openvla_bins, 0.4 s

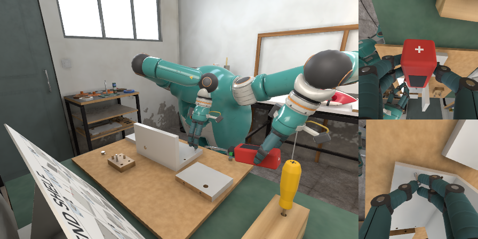R 58 92 726, -21 97 15, -33 8 -94, 0, tips 0 -8 145, 12 8 147, -12 5 145. L 214 91 486, -27 79 56, -67 26 -70, 35, tips 0 26 144, 12 -26 146, -12 -26 146. Base. Camera 391, -3 -95 -32

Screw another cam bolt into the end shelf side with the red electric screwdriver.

129 128 126 143 128 128 0 128 128 128 128 128 128 128 128 128 128 128 128 128 128 128 42 128 128 128 128 128 128 128 128 128 128 128 128
